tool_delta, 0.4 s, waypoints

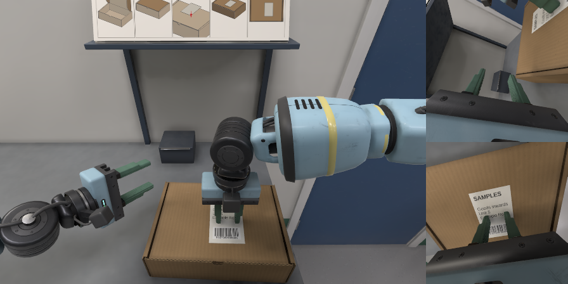R 34 416 284, 0 100 0, 100 0 0, 31. L -156 345 344, 64 18 75, -1 97 -23, 51. Base. Head 0 36. Camera 512, 0 59 81, 100 0 0

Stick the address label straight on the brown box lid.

R494499491500500500499 L500499500500499501500 B500500500
